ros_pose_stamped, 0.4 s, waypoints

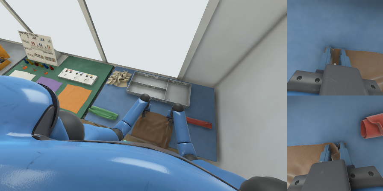R 439 -112 14, 1 0 -100, 0 -100 0, 25. L 446 118 14, 0 0 -100, 0 -100 0, 24. Base. Camera 93 20 896, 49 15 -86, 29 -96 0
right_pose: {position: {x: 0.4390, y: -0.1117, z: 0.0136}, orientation: {x: 1.000, y: 0.001, z: 0.004, w: 0.000}}
right_gripper: {position: 0.0248}
left_pose: {position: {x: 0.4463, y: 0.1183, z: 0.0136}, orientation: {x: -1.000, y: -0.001, z: -0.002, w: 0.000}}
left_gripper: {position: 0.0244}
base: {forward: 0.0000, left: 0.0000, turn_left: 0.000}

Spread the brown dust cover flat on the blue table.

right_pose: {position: {x: 0.4383, y: -0.1069, z: 0.0094}, orientation: {x: 1.000, y: 0.001, z: 0.001, w: 0.001}}
right_gripper: {position: 0.0176}
left_pose: {position: {x: 0.4472, y: 0.1132, z: 0.0103}, orientation: {x: -1.000, y: -0.001, z: 0.001, w: -0.001}}
left_gripper: {position: 0.0169}
base: {forward: 0.0001, left: -0.0002, turn_left: 0.000}
